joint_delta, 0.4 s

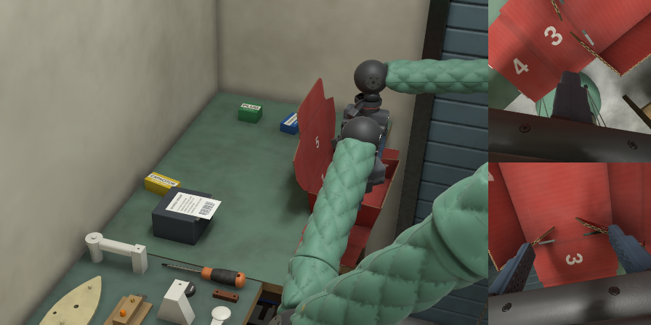R joints 17 59 -32 108 65 -86 -72, 626 -431 887, -3 14 -99, 97 23 0, 88. L joints 35 11 -68 110 37 -101 38, 522 -185 905, 5 -14 -99, -65 -76 8, 0. Torso joints 854. Camera -7 1067 1902, 47 -69 -55, -83 -56 0

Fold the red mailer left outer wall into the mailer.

R501495493491494497499501 L419563534560434542635500
